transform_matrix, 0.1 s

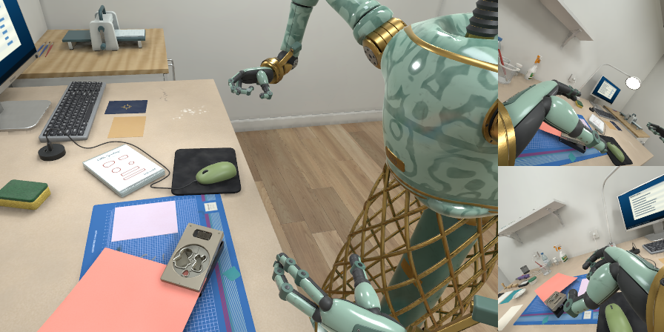R 339 -267 245, 25 91 -32, 97 -22 13, 28, tips 13 11 92, 13 67 93, 5 37 63. L 363 199 238, -2 -100 -9, -99 4 -16, 81, tips 13 10 103, 18 -89 104, 3 -89 105. Camera 525 432 568, -22 -78 -58, -97 23 5
right matrix: -0.046 0.968 0.248 0.339 0.342 -0.218 0.914 -0.267 0.938 0.127 -0.321 0.245; gripper: 0.028; thumb: 0.013 0.011 0.092; index: 0.013 0.067 0.093; middle: 0.005 0.037 0.063
left matrix: -0.158 -0.987 -0.023 0.363 -0.082 0.036 -0.996 0.199 0.984 -0.156 -0.086 0.238; gripper: 0.081; thumb: 0.013 0.010 0.103; index: 0.018 -0.089 0.104; middle: 0.003 -0.089 0.105

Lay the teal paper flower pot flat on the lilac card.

right matrix: -0.088 0.981 0.172 0.345 0.449 -0.115 0.886 -0.240 0.889 0.156 -0.430 0.233; gripper: 0.025; thumb: 0.013 0.012 0.091; index: 0.014 0.064 0.092; middle: 0.005 0.036 0.062
left matrix: -0.160 -0.987 -0.024 0.363 -0.081 0.037 -0.996 0.199 0.984 -0.157 -0.086 0.238
